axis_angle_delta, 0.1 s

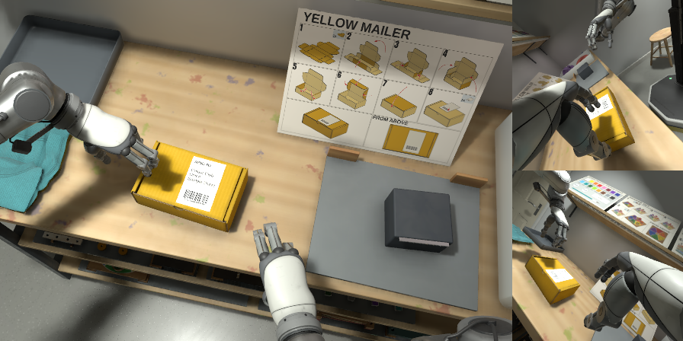R 375 11 194, 49 21 -84, 78 33 54, 75, tips 11 5 134, 26 96 135, 7 96 135, -11 44 71. L 510 323 161, 1 -9 -100, -2 100 -9, 74, tips 11 -6 134, 25 -96 135, 6 -97 136, -11 -44 72. Base. Camera 166 0 969, 43 8 -90, 22 -98 2

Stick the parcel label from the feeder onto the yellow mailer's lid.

right position: 0.0 0.0 0.0; gripper: 7.5; thumb: 0.0 0.0 0.0; index: 0.0 0.0 0.0; ring: 0.0 0.0 0.0
left position: 0.4 4.9 1.6; rotation: -0.58 0.12 0.80 2.6; gripper: 7.4; thumb: 0.0 0.0 0.0; index: 0.0 0.0 0.0; middle: 0.0 0.0 0.0; ring: 0.0 0.1 0.0
base: 0.0 0.0 0.0
